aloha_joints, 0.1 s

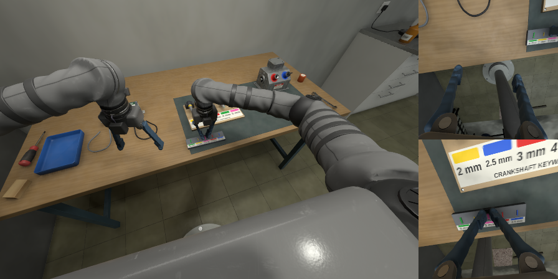R joints 67 30 -77 95 108 -112 97, 529 -115 25, -1 1 -100, 3 -100 -2, 10. L joints 86 40 -83 118 129 -117 103, 440 135 161, 0 0 -100, -25 -97 0, 124. Camera 91 -19 596, 58 -15 -80, -26 -97 0
[1.509, 0.698, -1.450, 2.061, 2.254, -2.046, 1.797, 1.00, 1.174, 0.526, -1.352, 1.654, 1.882, -1.952, 1.687, 0.08]

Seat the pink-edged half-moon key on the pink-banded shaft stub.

[1.509, 0.698, -1.450, 2.060, 2.254, -2.046, 1.797, 1.00, 1.170, 0.522, -1.353, 1.648, 1.875, -1.947, 1.683, 0.00]
